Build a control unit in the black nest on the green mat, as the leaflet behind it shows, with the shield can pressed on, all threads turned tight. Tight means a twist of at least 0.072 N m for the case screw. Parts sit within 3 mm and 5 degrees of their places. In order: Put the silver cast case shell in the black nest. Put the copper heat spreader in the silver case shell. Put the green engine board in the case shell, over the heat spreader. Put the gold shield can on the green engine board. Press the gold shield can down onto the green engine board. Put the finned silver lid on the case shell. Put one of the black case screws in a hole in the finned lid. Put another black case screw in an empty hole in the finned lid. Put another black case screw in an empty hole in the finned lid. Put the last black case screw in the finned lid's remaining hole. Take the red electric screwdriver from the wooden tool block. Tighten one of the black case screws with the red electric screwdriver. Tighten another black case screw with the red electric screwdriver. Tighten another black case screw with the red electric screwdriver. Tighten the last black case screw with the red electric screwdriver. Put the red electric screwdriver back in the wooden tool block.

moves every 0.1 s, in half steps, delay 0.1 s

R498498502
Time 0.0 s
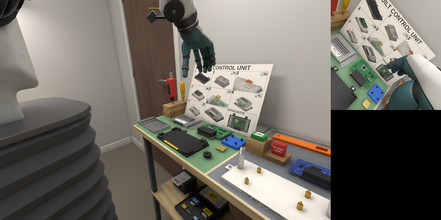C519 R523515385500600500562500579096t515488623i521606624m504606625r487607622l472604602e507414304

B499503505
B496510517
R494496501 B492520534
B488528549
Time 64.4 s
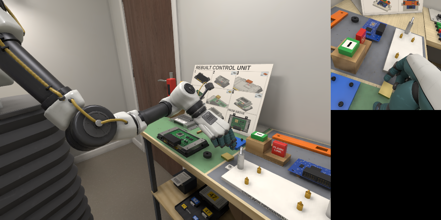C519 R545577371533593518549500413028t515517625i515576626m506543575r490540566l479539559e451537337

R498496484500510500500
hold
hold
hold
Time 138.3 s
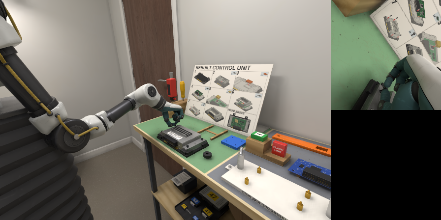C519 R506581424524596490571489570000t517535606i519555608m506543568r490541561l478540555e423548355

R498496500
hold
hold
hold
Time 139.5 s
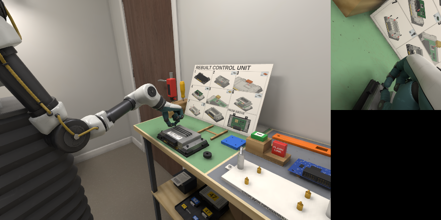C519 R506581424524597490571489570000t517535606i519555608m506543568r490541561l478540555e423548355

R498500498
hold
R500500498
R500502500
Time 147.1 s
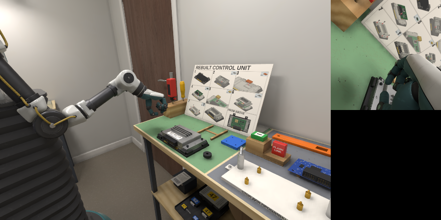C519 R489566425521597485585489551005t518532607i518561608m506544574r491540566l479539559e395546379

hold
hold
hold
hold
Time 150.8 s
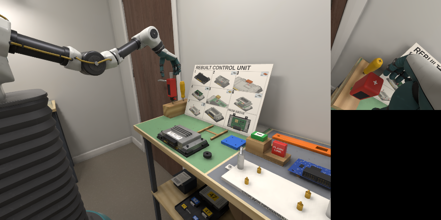C519 R504525481500600499584500555066t515506625i521587626m504587625r487588622l473590609e422499423

hold
R500498502
hold
hold
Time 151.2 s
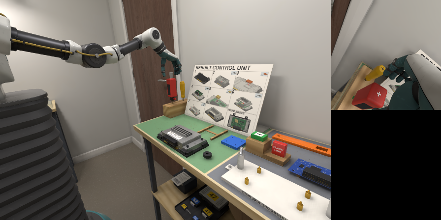C519 R505526486500600500584500555066t515506625i521587626m504587625r487588622l473590609e423494424

R496508499500498500500
R496524497
R496540497500498500500
R496550497
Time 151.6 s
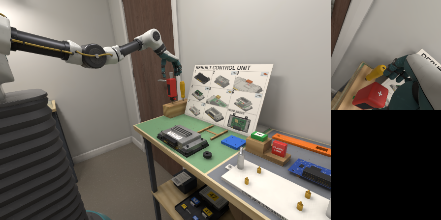C519 R506529485500600500583500556066t515506625i521587626m504587625r487588622l473590609e423496424

R496552499
R496554497
R496542499
R496532499
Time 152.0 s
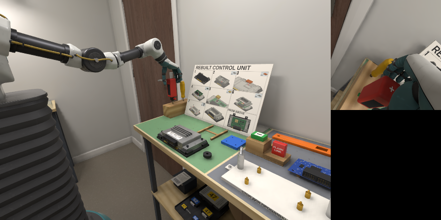C519 R506540485500600500583500556066t515506625i521587626m504587625r487588622l473590609e422499423

R496516499
hold
hold
Rt500504500i500497500m500495500r500495500l500494500
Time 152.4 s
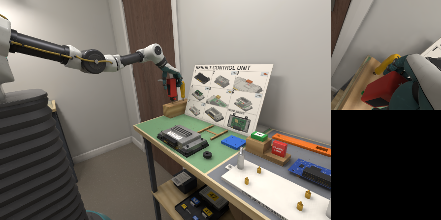C519 R506544485500600500583500556066t515506625i521587626m504587625r487588622l473590609e422499423

hold
Ri500497500m500495500r500495500l500495500
Rt500503500i500496500m500495500r500495500l500495500
Rt500503500m500495500r500495500l500494500
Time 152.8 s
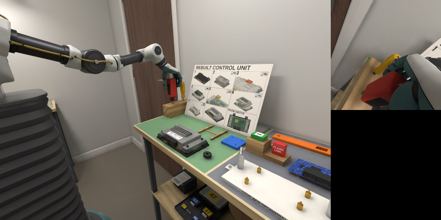C519 R506544485500600500583500556058t515510625i521583626m504582625r487582622l473583609e422499423

Rt500503500i500496500m500495500r500495500l500495500
Rt500504500i500495500m500495500r500495500l500495500
Rt500504500i500495500m500495500r500495500l500495500
Rt500504500i500494500m500495500r500495500l500495500
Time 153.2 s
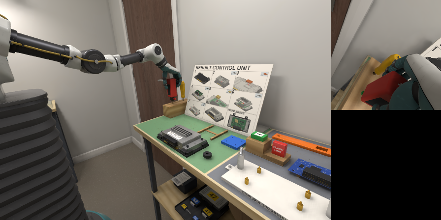C519 R506544485500600500583500556046t515515625i521577626m504575625r487575622l473575609e422499423

Rt500505500i500494500m500495500r500494500l500495500
Rt500505500i500493500m500499500r500494500l500495500
Rt500501500i500493500r500494500l500495500
Rt500511498i500494499m500496499
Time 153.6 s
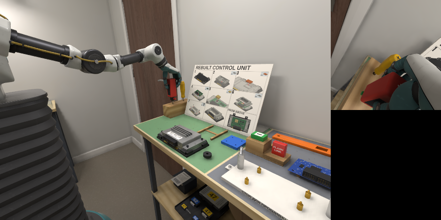C519 R506544485500600500583500556040t515517625i521572626m504572626r487569622l472570609e422499423

R496496499t503533490i500483495m500490497
Rt506551478i499474490m501485495r501493498
Rt506554473i499470488m501484494r501491497
Rt506554473i499467487m501481494l500498500
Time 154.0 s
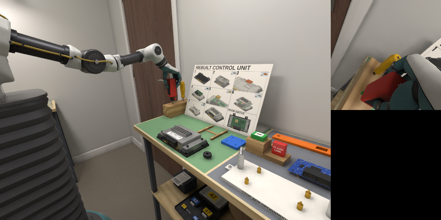C519 R506544485500600500583500556035t516521624i521571626m504571625r487566622l472567609e422499423

Rm500481493
Rl500498500
Rt505553472
hold
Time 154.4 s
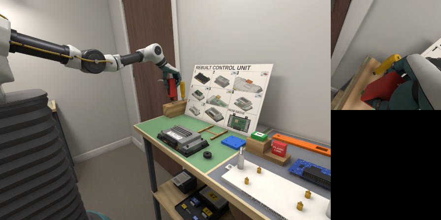C519 R506544485500600500583500556035t517521624i520571626m503571626r487565622l472565609e422499423

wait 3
R496494499
hold
hold
R496482499t503553472
R496466499
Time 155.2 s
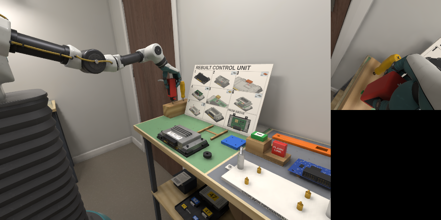C519 R506543485500600500583500556035t517521624i520571626m503571626r487565622l472565609e422499423

R496448499
R496436499
R496426499
R496424499
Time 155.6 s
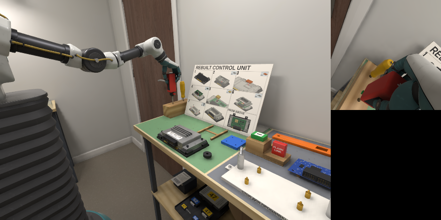C519 R506535485500600500583500556035t517521624i520571626m503571626r487565622l472565609e422498423

R496436499
R496454499t502553473m502481493
R496474499
hold
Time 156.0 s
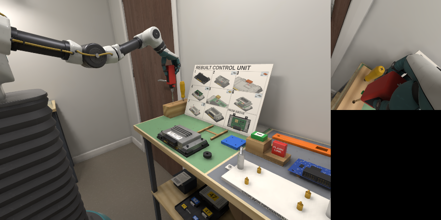C519 R506524485500600500583500556035t516521624i520571626m504571626r487565622l472565609e423493424

hold
hold
R500494482
R507494459500498502500
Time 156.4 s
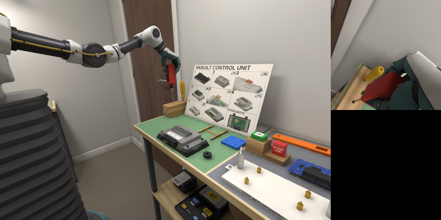C519 R506524485500600500583500556035t516521624i520571626m504571626r487565622l472565609e424494424

R518496428
R525496404498498502500
R527500389498500502500
R527502385
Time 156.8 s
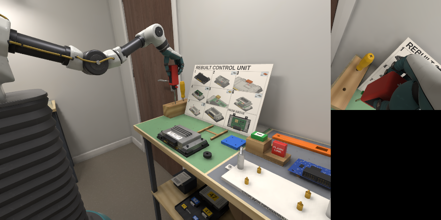C519 R511524467499600499582501557035t516521624i520571626m505571626r487565622l472565609e428503415

R524504382500498502500
R524504382
R524504382500498500500
R526506382
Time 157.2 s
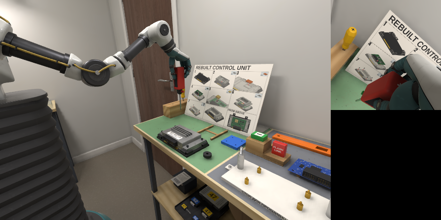C519 R516526444498600499582502558035t516521624i520571626m505571626r487565622l472565609e433512398

R526506382
R526504382500498500500
R526504382
R526504382
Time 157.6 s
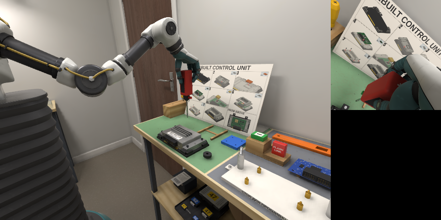C519 R521528423498600500581502558035t516521624i520571626m505571626r487565622l472565609e437515383

R524504382498498500500
R523504386
R521506402
R516512421
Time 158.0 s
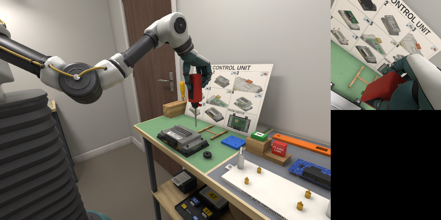C519 R526531400498600499581502559035t516521624i520571626m505571626r487565622l472565609e439514362

R509516445
R505518464
R500510484
hold
